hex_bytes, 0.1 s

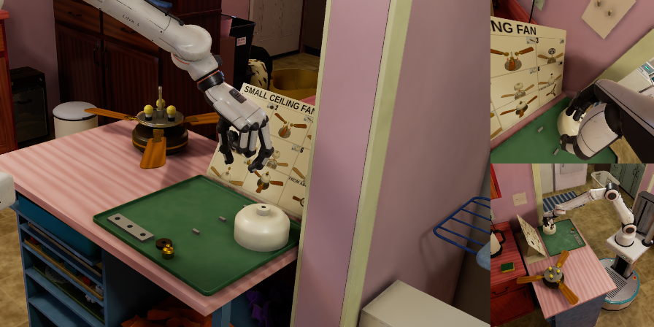R 27 607 1324, -1 100 1, 92 1 -38, 43, tips 21 34 176, 34 99 178, 9 99 178, -14 57 94, -30 56 84. Base. Camera 765, 2 42 91, 100 -6 0

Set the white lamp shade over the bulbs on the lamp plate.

76A8E983A7FC8028BBAE2800800800800800800800800800800800800800800800800800800
